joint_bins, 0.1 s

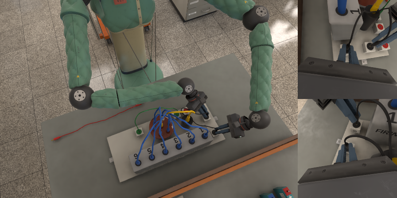R joints 72 18 -93 99 -150 60 66, 810 185 928, 62 36 -70, 50 -87 0, 10. L joints 78 38 -94 66 -47 72 -92, 916 200 930, -22 -68 -70, -95 30 0, 10. Torso joints 756. Base. Camera 1082 -183 1952, -42 10 -90, 35 93 -6

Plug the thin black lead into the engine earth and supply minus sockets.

128 128 128 128 128 128 128 1 128 128 128 128 128 128 128 0 128 128 128 128
